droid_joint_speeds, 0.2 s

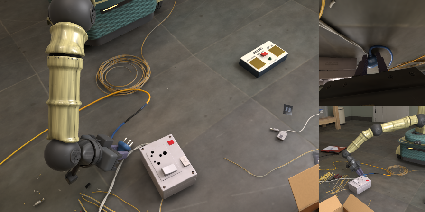R joints 39 91 -4 40 26 82 22, 529 -288 25, -13 59 -80, -96 -28 -5, 25. Torso joints 9. Camera 950 -416 776, -51 33 -79, 59 80 -4

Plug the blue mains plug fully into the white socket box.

[0.00, -0.27, 0.05, 0.35, -0.02, -0.12, -0.22, 1.00, 0.001]
